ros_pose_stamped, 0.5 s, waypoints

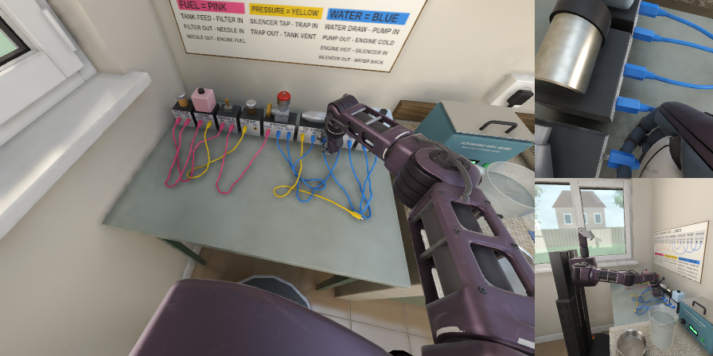R 642 37 30, 35 59 -73, -5 -76 -64, 1, tips 11 30 90, 16 48 92, 5 38 53, -8 36 47, -19 35 43. Base. Head 23 56. Camera 117 26 531, 51 22 -83, 39 -92 0
pose: {position: {x: 0.6417, y: 0.0374, z: 0.0300}, orientation: {x: -0.926, y: 0.085, z: -0.156, w: 0.333}}
gripper: {position: 0.0007}
thumb: {thumb_x: 0.0107, thumb_y: 0.0299, thumb_z: 0.0901}
index: {index_x: 0.0156, index_y: 0.0483, index_z: 0.0919}
middle: {middle_x: 0.0052, middle_y: 0.0380, middle_z: 0.0526}
ring: {ring_x: -0.0084, ring_y: 0.0360, ring_z: 0.0467}
little: {little_x: -0.0187, little_y: 0.0353, little_z: 0.0428}
base: {forward: 0.0000, left: 0.0000, turn_left: 0.000}
head: {pan: 0.399, tilt: 0.980}

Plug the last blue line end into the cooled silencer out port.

pose: {position: {x: 0.6533, y: 0.0388, z: 0.0331}, orientation: {x: -0.926, y: 0.102, z: -0.161, w: 0.327}}
gripper: {position: 0.0000}
thumb: {thumb_x: 0.0176, thumb_y: 0.0523, thumb_z: 0.0752}
index: {index_x: 0.0199, index_y: 0.0272, index_z: 0.0758}
middle: {middle_x: 0.0052, middle_y: 0.0377, middle_z: 0.0528}
ring: {ring_x: -0.0084, ring_y: 0.0359, ring_z: 0.0465}
little: {little_x: -0.0184, little_y: 0.0353, little_z: 0.0430}
base: {forward: 0.0002, left: 0.0000, turn_left: 0.001}
